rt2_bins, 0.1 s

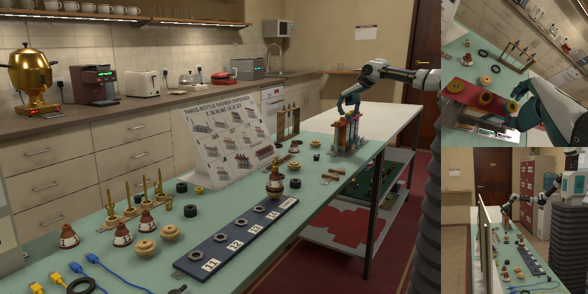R 530 -506 162, 0 0 -100, 99 -16 0, 41, tips 15 19 124, 24 74 125, 6 74 125, -10 40 63, -21 39 56. Base. Camera 59 958 459, 61 -74 -29, -77 -63 -3

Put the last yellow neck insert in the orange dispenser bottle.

0 128 128 135 128 128 128 147 128 128 128 128 128 128 128 128 128 128 128 128 128 128 129 128 128 128
